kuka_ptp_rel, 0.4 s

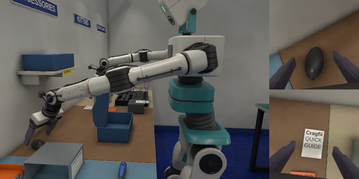R joints 85 46 -95 63 83 -63 22, 655 -393 104, 34 -2 -94, -5 -100 1, 98. L joints 77 20 -97 42 90 -38 0, 749 181 44, 52 -22 -82, -38 -93 0, 98. Torso joints 390. Base. Camera 243 946 449, 8 -97 -21, -100 -8 1

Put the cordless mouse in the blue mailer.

R: PTP_REL {A1 -0.10, A2 -0.19, A3 0.03, A4 -0.41, A5 0.13, A6 0.04, A7 -0.25}
L: PTP_REL {A1 -3.16, A2 -3.59, A3 2.43, A4 -7.36, A5 2.14, A6 1.13, A7 -5.98}
L: GRIP(92.4)
